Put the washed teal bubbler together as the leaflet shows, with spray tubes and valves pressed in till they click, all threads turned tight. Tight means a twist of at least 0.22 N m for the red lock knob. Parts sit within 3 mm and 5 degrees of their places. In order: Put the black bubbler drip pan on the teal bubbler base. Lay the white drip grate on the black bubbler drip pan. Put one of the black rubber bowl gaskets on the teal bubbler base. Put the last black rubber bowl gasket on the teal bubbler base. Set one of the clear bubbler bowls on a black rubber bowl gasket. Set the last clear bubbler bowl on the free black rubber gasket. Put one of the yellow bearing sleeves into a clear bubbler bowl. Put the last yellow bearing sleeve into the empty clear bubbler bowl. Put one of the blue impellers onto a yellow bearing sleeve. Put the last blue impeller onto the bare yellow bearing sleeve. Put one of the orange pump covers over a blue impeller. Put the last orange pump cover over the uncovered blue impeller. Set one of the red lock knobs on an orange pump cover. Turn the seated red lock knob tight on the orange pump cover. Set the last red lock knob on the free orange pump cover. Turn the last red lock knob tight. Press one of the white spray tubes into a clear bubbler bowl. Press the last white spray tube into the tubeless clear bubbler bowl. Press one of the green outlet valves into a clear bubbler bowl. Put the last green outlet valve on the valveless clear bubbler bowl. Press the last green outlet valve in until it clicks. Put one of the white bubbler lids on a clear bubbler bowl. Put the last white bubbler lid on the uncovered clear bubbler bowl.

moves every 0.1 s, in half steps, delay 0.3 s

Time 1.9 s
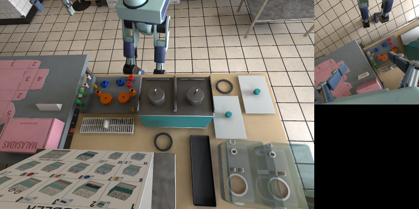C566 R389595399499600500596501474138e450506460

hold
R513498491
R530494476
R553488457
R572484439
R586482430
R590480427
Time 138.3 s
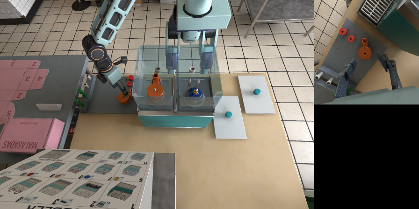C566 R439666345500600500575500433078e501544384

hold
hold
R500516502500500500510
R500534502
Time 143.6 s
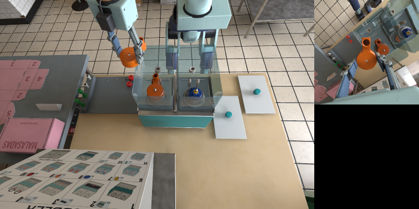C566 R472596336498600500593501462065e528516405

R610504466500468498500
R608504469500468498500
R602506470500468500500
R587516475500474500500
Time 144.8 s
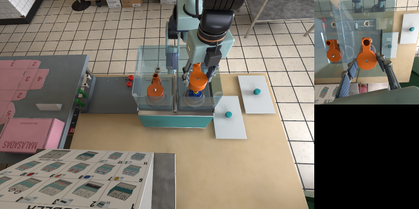C566 R527613320499600500598501519065e542515402

R500508500
R498498500
hold
hold
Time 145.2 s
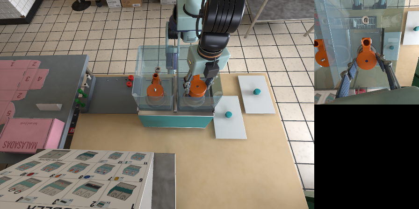C566 R528624320499600500598501520065e542517399

R500506498
R497514496
R497516496
R500516498
R500516500
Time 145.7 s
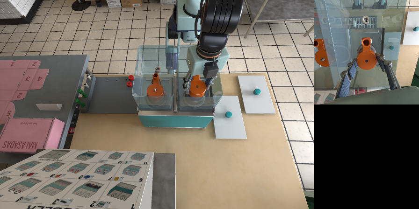C566 R528624320499600500598501520065e542517399

R498520500
R498518498
R498514498
R498510498
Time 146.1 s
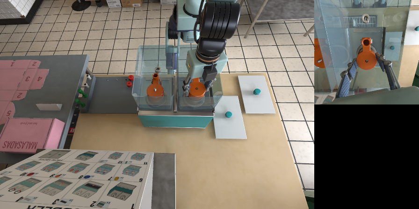C566 R528627319500600500598500520065e542518397

hold
hold
hold
R498502498498500502513
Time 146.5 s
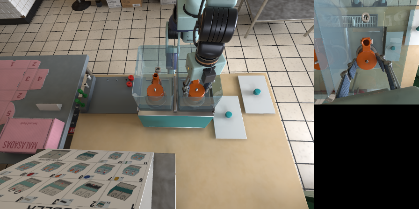C566 R528630320500600500598500520065e542519396

hold
R498502498500502500500
R500500500
hold
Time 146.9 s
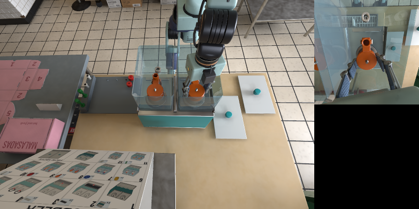C566 R528630319499600500598501520067e542519396

hold
R500472500
R500442500
R498412502
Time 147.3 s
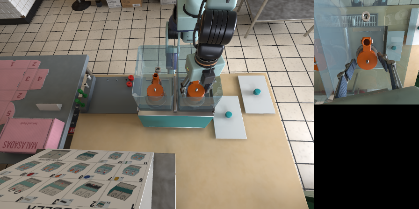C566 R527631319499600500598501519078e542519396

R495398505
R487402509500502500500
R474420515502504500500
R454450527502508500500
